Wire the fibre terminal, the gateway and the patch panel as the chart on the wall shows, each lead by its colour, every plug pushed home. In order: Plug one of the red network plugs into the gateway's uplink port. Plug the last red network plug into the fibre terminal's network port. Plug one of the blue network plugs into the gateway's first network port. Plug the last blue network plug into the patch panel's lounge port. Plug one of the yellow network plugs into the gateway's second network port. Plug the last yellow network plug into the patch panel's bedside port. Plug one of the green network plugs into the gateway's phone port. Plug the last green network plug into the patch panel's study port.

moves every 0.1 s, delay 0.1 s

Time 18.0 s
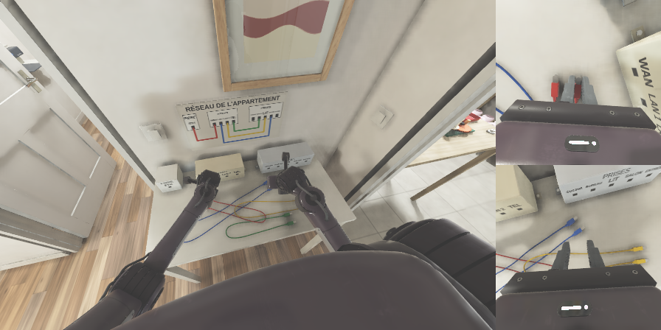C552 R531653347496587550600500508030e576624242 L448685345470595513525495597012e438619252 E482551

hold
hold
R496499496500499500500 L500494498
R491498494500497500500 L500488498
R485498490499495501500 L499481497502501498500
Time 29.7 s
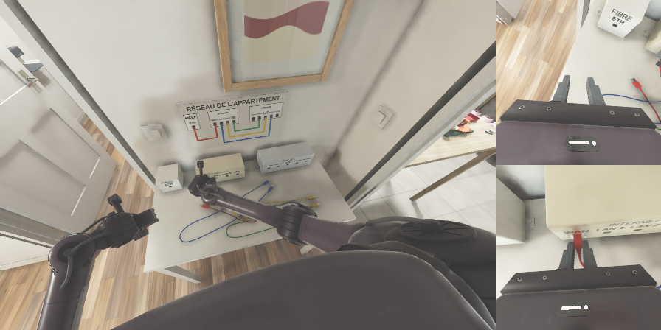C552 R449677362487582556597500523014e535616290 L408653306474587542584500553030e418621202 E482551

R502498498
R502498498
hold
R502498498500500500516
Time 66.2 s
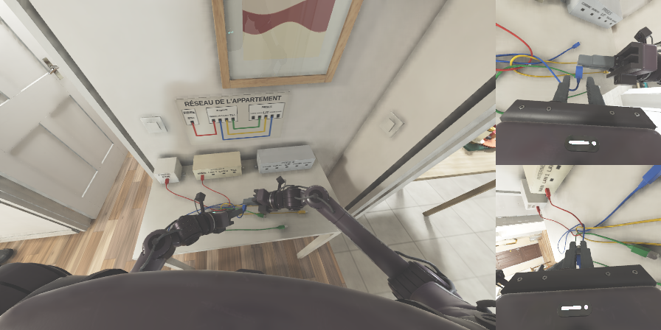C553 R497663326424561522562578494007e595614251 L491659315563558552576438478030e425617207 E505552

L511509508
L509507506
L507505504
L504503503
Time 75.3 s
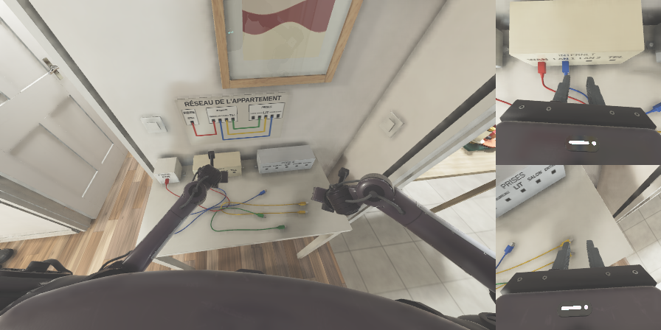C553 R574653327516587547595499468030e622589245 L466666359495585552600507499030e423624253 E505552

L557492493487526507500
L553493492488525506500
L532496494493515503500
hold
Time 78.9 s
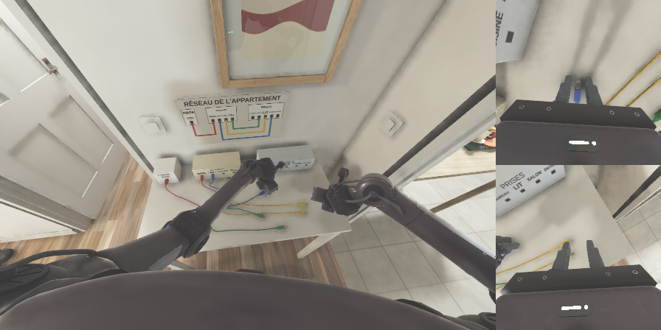C553 R574653327516587547595499468030e621589244 L523685352510599510554503416017e461614280 E505552

hold
hold
hold
R496500500501500502500 L499494499
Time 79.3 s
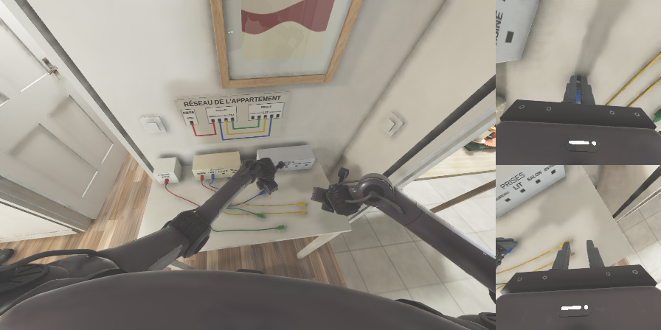C553 R574653327516587547595499468030e621589244 L523685352510599510554503416007e461614280 E505552

R492501500502499503500 L499487499500499499500
R486502500504497506500 L499480498500498498500
R480504501505495509500 L498476498501496497500
R474505502508493513500 L496477498503491492500
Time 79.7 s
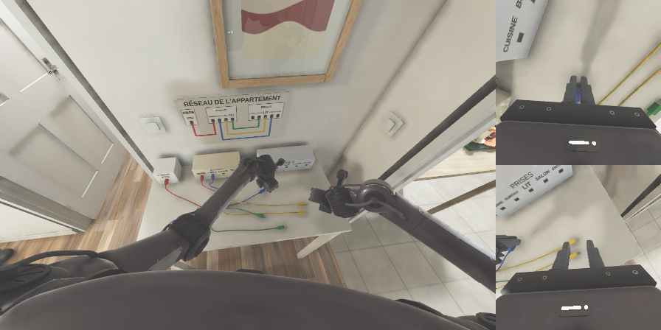C553 R570654328509586551596507471030e622588242 L523679352512599511556503417007e461615279 E505552

R469506502510492516500 L494482498504485487500
R466505501511491517500 L493487497504481484500
R463505501513491518500 L492489497503479481500
R463505502514491519500 L492489498502479479500
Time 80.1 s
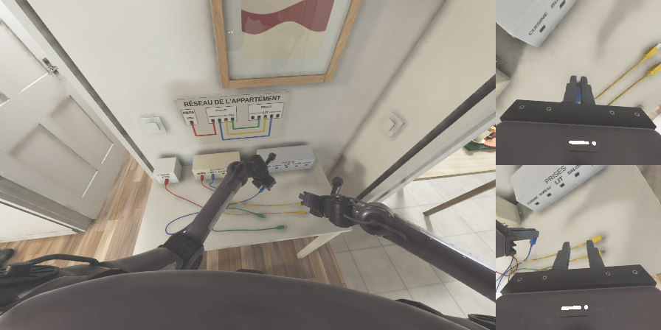C553 R556657329482577562593533486030e625584235 L521672352528594521574493433007e457621269 E505552

R464505502514491518500e494512494 L493489498502480479500
R465505502514491518500 L494488498501481479500
R465505502514492518500 L493489498500482479500e504504472
R465505503514493516500 L493491497499486481500e502503480
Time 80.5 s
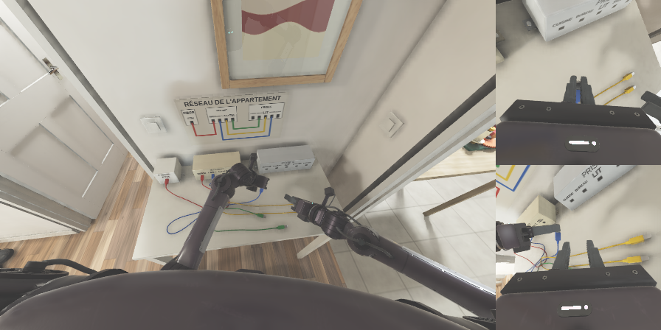C553 R543659330458558570583555504030e622589232 L519667351546583533584472454007e457626253 E505552

R465505506513494514500 L494492497498489484500e498502487
R467505509511495512500 L496493498498491487500e496501492
R470505510509496510500 L497495499499494490500e499501494
R478503508506497507500 L497496499499496493500e502500496
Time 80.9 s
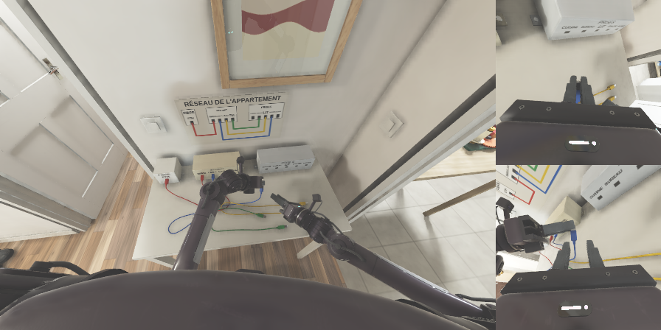C553 R527662334440531574567570524030e614602233 L517664351558570541581449472007e456627246 E505552

R486502504504498504500 L498497498499498496500
R493500501502499502500 L499498498500499498500
hold
hold
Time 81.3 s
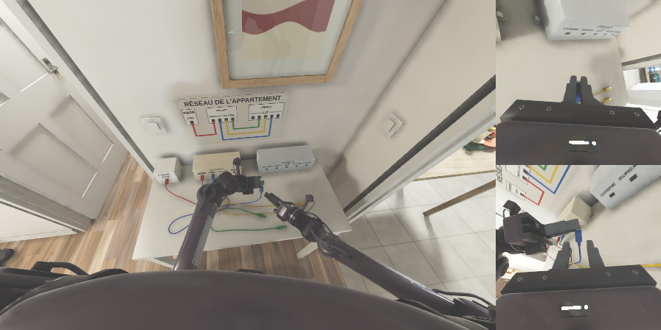C553 R521663336437523574562573530030e608608234 L516663350561567543579444474007e457627244 E505552

hold
L499499500
hold
R499500501
R496501504500501500500
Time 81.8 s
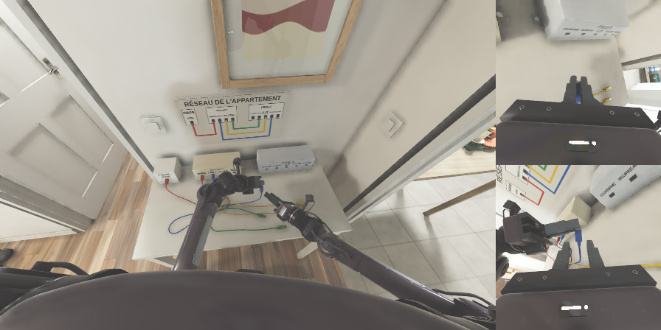C553 R522663336437523574562573530030e608607234 L516663350561567543579444474007e457627244 E505552

R492502507
R489502511500501500500
R488503513
R489503511
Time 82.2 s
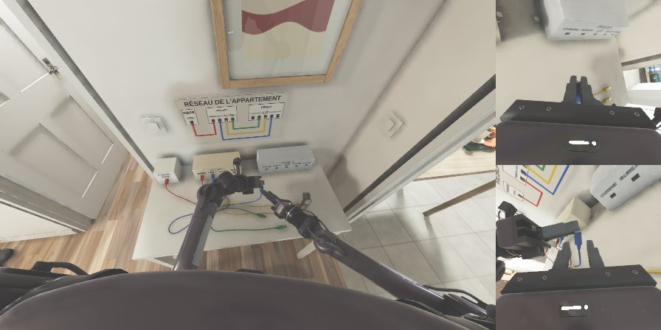C553 R519664339438523575562573529030e605610237 L516663350561567543579444474007e457627244 E505552

R491503509
R493502506
R495500504
hold
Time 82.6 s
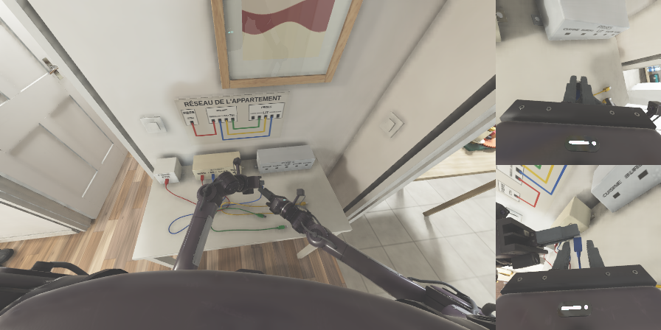C553 R515665344438523575562573529030e601613240 L516663350561567543579444474007e457627244 E505552

hold
R499500499500500500470
hold
hold
hold
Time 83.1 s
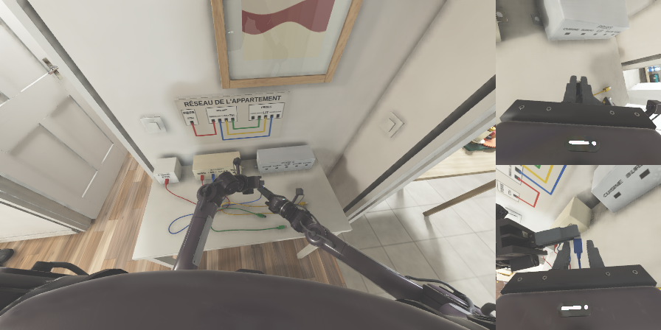C553 R515665344438523575562573529030e600613240 L516663350561567543579444474007e457627244 E505552

hold
hold
R500499499
hold
hold
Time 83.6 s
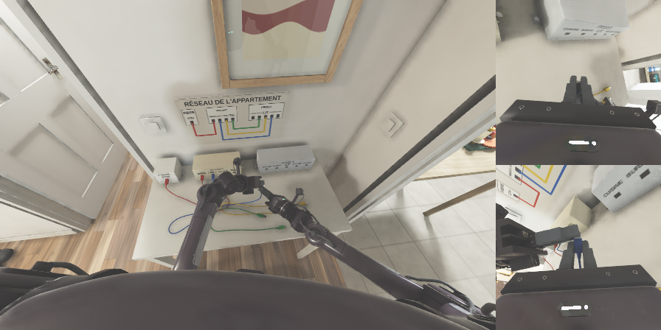C553 R515665344438523575562573529014e601613240 L516663350561567543579444474007e457627244 E505552

L499499499500500500515
L499499499500500500513
hold
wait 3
L498498498
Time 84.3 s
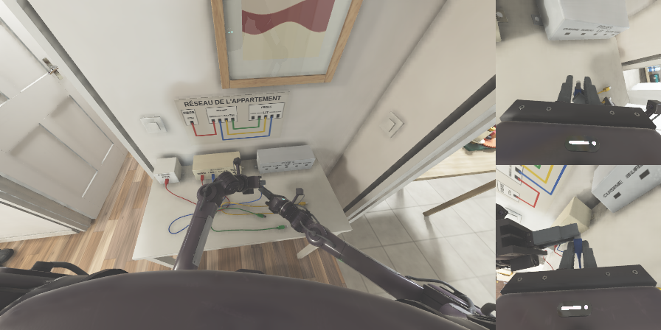C553 R515665344438523575562573529014e601613240 L516663350561567543579444474020e457627244 E505552

L494493497
R501499499499500499500 L488487496
R506500502498501496500 L477481493499498502500
R516500506497501491500 L466478491498497505503e487502498
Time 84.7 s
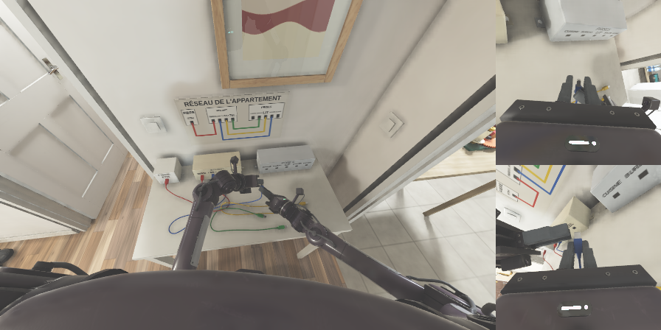C553 R515666344438525575563573528014e601613240 L512659349561567543579445475020e457627243 E505552

R532502512495502483500 L454482490498494509500e482503499
R547503519492502476500 L444488491497492513506e487502496
R556503522490502471500 L439493490497490515500e491501495
R561503523489501469500 L437495490497489517500e490500494
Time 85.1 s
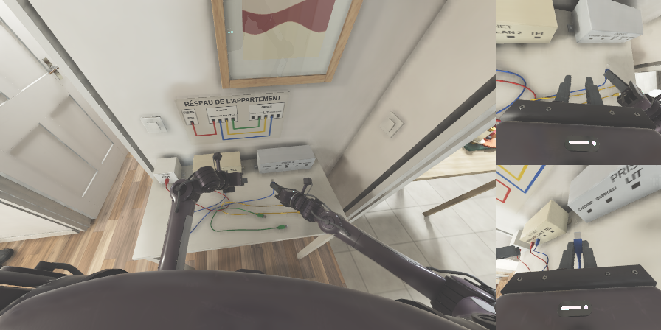C553 R532667351451548573582554520014e608607244 L492652345545577546589457485026e452628240 E505552

R563503522488501468500 L436495490497488518500e487500494
R561503522488501470500 L436495490498488517504e481500493
R550506521489500474500 L439497490499489516500e469500492
R536510521491500480500 L444499491500490515500e456497492
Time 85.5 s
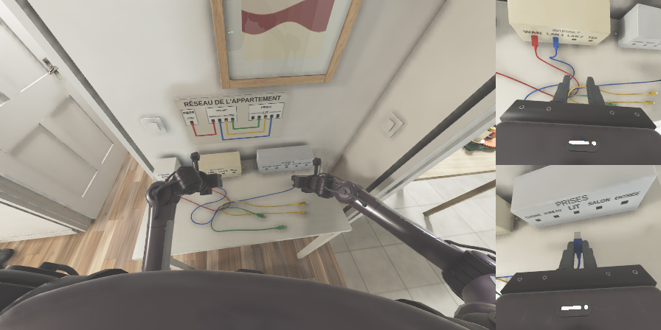C553 R559669362481575563598514513014e613597254 L464650341516586548598481503030e446628236 E505552

R517515519495500489500 L453503492500491512500e446493493
R504518516498500495500 L462506493500492509500e446489495
R499514512 L473506495501495507500e458489497
R498509507 L484503497501497504500e474492499
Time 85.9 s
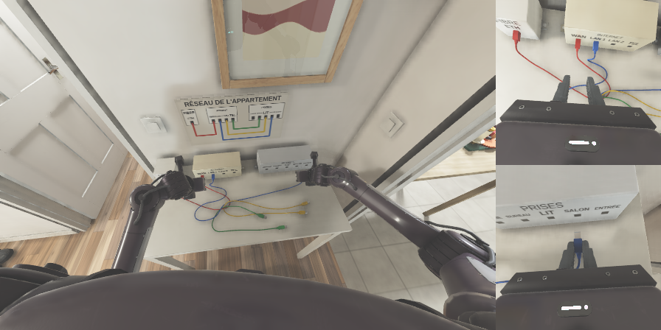C553 R566676370493582557599500513014e608598264 L446652338495587549599497516030e426625232 E505552

L494501497500499502500
hold
hold
hold
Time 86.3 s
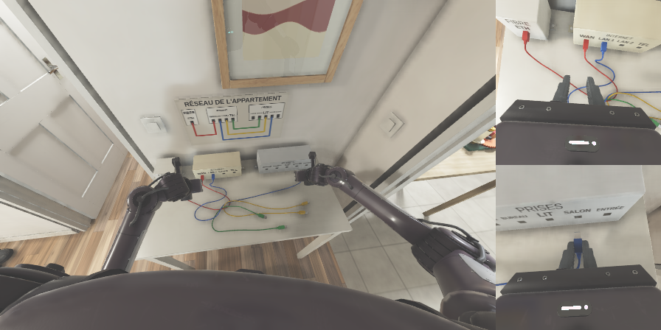C553 R566678371493582557599500513014e605599265 L443653337492587549599500517030e419622231 E505552

R500499504
R500499508
R500498512
R500499514
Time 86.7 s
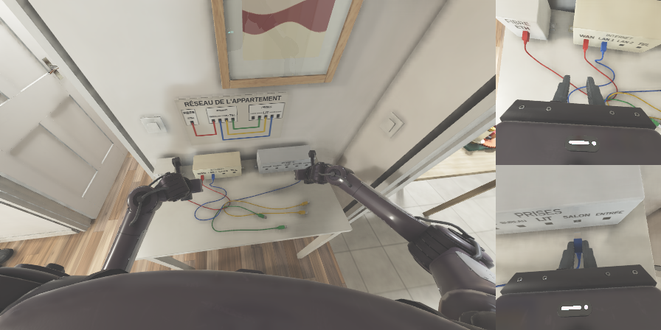C553 R566678374493581558599500513014e604599267 L443653337492587549599500517030e419623231 E505552

R500499512
R498498508
R499499506
R498499506
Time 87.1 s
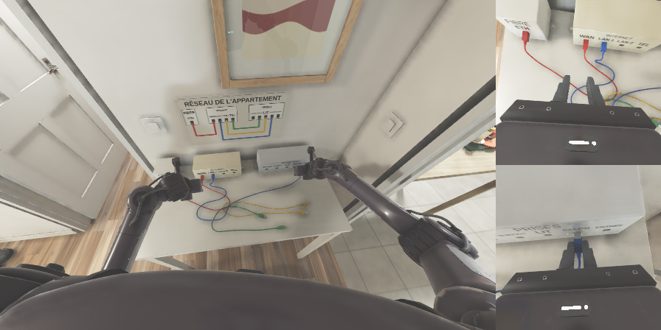C553 R566677379493582557599500513014e601599271 L443653337492587549599500517030e419623231 E505552

R499499507
R499499509
R499499508
R499499508501500500500
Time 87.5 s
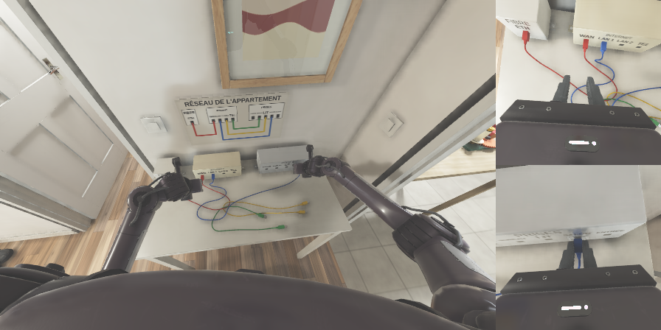C553 R565677382492582557599500513014e599599274 L443652338492587549599500517030e419623232 E505552

hold
hold
hold
R500499501
R500499498
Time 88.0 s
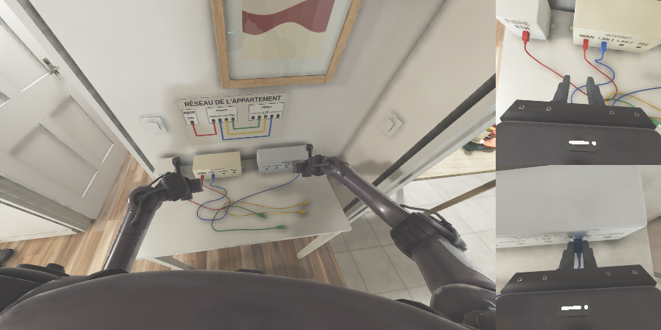C553 R565677383492582557599500513014e598599275 L443652338492587549599500517030e419623232 E505552

R500499497
hold
hold
hold
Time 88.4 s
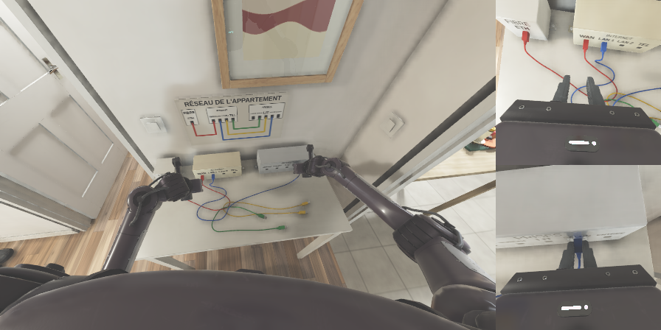C553 R565677381492581558599500513014e599599273 L443653337492587549599500517030e419623231 E505552

R499499498500500500516
hold
hold
hold
hold
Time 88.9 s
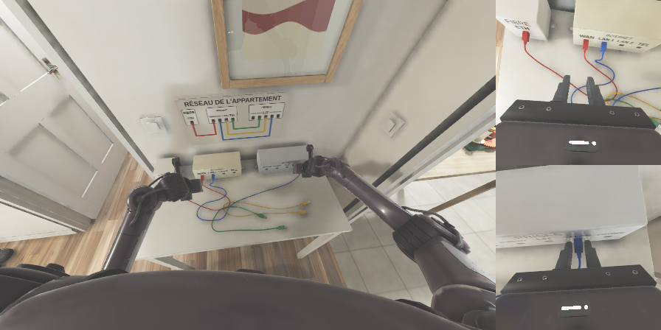C553 R565677381492581558599500513029e599599273 L443652337492587549599500517030e419622231 E505552

hold
R500499499
R500494496
R501489492
R502482485500499499500
